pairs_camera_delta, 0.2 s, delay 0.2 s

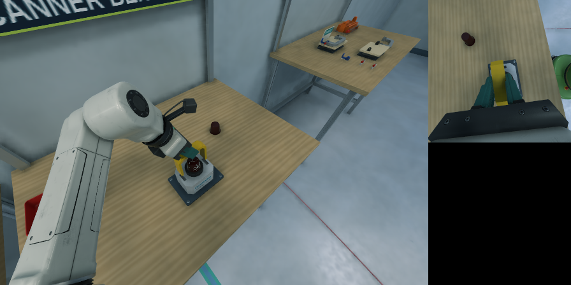R -70 19 468, 36 31 88, 66 58 -48, 27. Base. Head -26 51. Camera 1393, 0 -63 -78

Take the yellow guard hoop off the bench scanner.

position x=-53 y=-49 z=+38 rotation rx=+0.0 ry=+0.0 rz=-0.1 grip=-26 | base forward=+0 left=+0 turn_left=+0.0 | head pan=-0.1 tilt=+0.0
